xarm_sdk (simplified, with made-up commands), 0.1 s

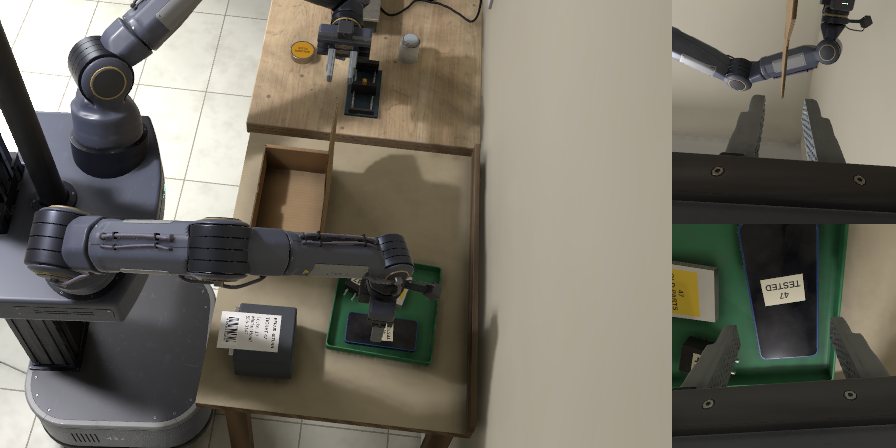R 627 -221 69, 0 0 -100, -11 -99 0, 74. L 538 226 257, -9 -100 0, 100 -9 0, 30. Base. Camera 484 -950 1530, 3 54 -84, 100 1 5
right.set_servo_cartesian([627.4, -221.0, 68.7, 179.9, 0.2, -6.6])
right.set_gripper_position(572)
left.set_servo_cartesian([538.3, 226.1, 257.4, -63.4, 89.9, -158.7])
left.set_gripper_position(233)
base.move(0.0, 0.0, 0.0)

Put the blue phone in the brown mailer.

right.set_servo_cartesian([638.2, -223.1, 41.9, 179.9, 0.0, -6.6])
left.set_servo_cartesian([538.1, 226.2, 257.5, -45.4, 89.9, -140.7])
base.move(-0.2, 0.1, 0.0)
